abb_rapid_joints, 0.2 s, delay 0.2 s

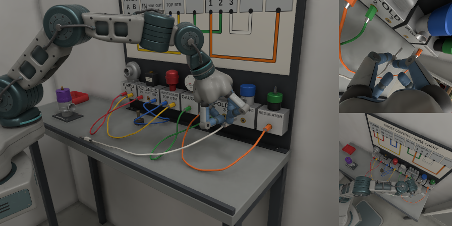R joints -36 85 41 64 -17 49 56, 637 -294 115, 41 -17 -90, -2 -98 18, 26, tips 0 -25 162, 2 0 152, 0 20 124, -21 0 124. Torso joints 557. Base. Camera 61 -771 431, 57 74 -36, 78 -63 -5
MoveAbsJ [-36.0,84.6,41.4,64.3,-17.1,49.1,55.8], vmax, fine, tool0;
g_MoveTo 26.4;
Set_thumb [0.0,-25.0,161.5];
Set_index [1.6,0.0,152.1];
Set_middle [0.0,20.4,124.0];
Set_ring [-20.7,0.0,124.4];
Set_torso [557.3];
Set_base [0.0,0.0,0.0];

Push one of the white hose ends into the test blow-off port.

MoveAbsJ [-32.7,79.7,45.9,60.8,-16.9,48.3,49.7], vmax, fine, tool0;
g_MoveTo 11.4;
Set_thumb [0.0,-13.2,157.2];
Set_middle [0.0,21.2,124.7];
Set_ring [-20.5,0.0,123.9];
Set_base [0.2,0.0,0.0];
